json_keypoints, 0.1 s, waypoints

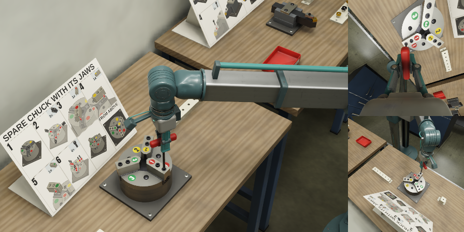R 602 -586 240, 0 0 -100, -47 -88 0, 14. Base. Camera 1376 56 1390, -55 -43 -72, -61 79 -1
{"arm": {"points": [602.2, -586.4, 360.5, 610.3, -571.5, 240.5, 594.5, -601.3, 240.4]}, "base": [0.0, 0.0, 0.000]}

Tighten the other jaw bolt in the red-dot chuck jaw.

{"arm": {"points": [602.2, -586.4, 368.3, 600.2, -576.6, 248.3, 604.5, -596.1, 248.3]}, "base": [-0.3, 0.0, 0.000]}
